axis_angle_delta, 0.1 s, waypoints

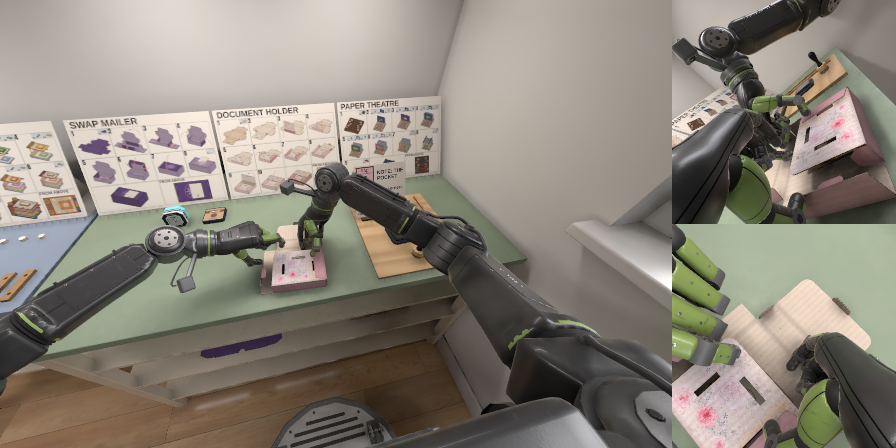R 503 -22 826, -60 18 -78, 79 31 -53, 39, tips 15 9 115, 15 84 116, 6 44 74, -10 40 66, -21 39 59. L 499 73 847, 17 -48 -86, -13 86 -50, 39, tips 17 -11 115, 15 -85 116, 6 -44 74, -10 -40 66, -21 -39 60. Base. Head -12 44. Camera 101 -17 1315, 70 -15 -70, -21 -98 0

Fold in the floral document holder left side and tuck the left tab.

right position: -0.1 0.1 -0.6; rotation: -0.41 0.89 0.17 1.2; gripper: 4.7; thumb: 0.0 0.0 0.0; index: -0.1 1.5 0.0; middle: 0.0 0.0 0.0; ring: 0.0 0.1 0.0; little: 0.0 0.0 -0.1
left position: 0.0 -0.2 0.0; rotation: -0.65 -0.01 -0.76 1.4; gripper: 3.9; thumb: -0.1 0.0 0.0; index: 0.0 0.0 0.0; middle: 0.0 0.0 0.0; ring: 0.0 0.0 0.0; little: -0.1 0.0 0.0
base: 0.0 0.0 0.0
head: 0.7 -0.1
